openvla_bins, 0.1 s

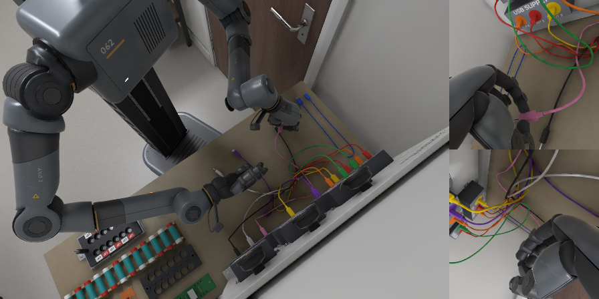R 97 57 752, 73 -61 -32, 42 2 91, 25, tips 17 26 124, 25 67 125, 6 67 125, -13 40 66. L 192 -78 887, 0 24 97, -99 -14 3, 2, tips 17 -32 107, 25 -55 109, 6 -45 63, -14 -43 56. Base. Camera 911, -8 -33 -94

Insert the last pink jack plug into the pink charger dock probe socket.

128 127 128 129 128 127 66 128 128 128 128 128 128 128 128 128 128 128 128 124 139 115 140 133 155 0 129 127 128 128 129 127 128 128 128 128 128 128 128 128 128
